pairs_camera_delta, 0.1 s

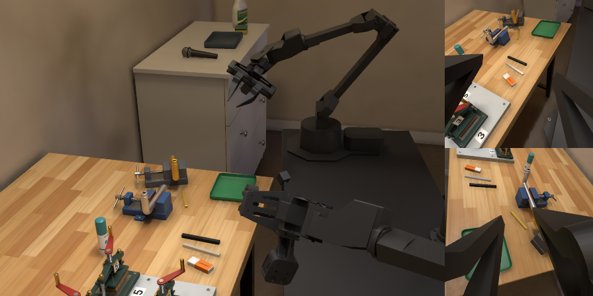R 33 -129 1472, -55 73 -41, -82 -56 11, 28. L 73 100 955, -32 -3 95, 92 24 32, 66. Camera 792, -3 -89 -45

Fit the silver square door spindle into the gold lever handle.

R: position x=+1 y=+26 z=-26 rotation rx=+8.5 ry=-0.1 rz=+1.3 | L: position x=-1 y=+3 z=-14 rotation rx=-0.1 ry=-0.1 rz=+0.1
